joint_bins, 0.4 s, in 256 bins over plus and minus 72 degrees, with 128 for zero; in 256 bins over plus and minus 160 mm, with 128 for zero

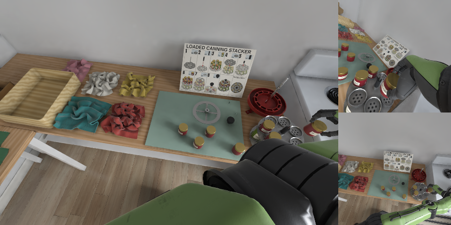R joints -40 69 12 83 75, 123 -717 255, 25 12 -96, 97 -3 25, 45, tips 15 15 124, 23 76 125, 6 75 125, -10 42 56. Torso joints 880. Base. Head -25 57. Camera 113 -31 822, 49 -23 -84, -42 -91 0

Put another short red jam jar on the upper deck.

127 120 137 113 122 82 127 129 128 128 128 128 128 128 128 128 129 127 128 128 128 128 128 128
